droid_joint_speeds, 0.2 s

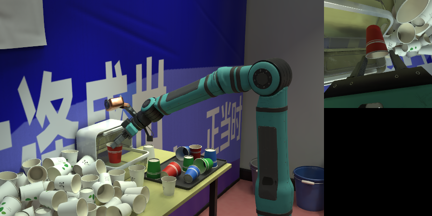R joints 14 -1 116 51 33 -70, 753 -76 893, 70 26 -67, -34 94 0, 64. Camera -174 1451 1462, 41 -88 -23, -91 -42 0

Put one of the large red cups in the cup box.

[0.00, 0.11, 0.18, 0.39, -0.17, -0.46, 0.43]
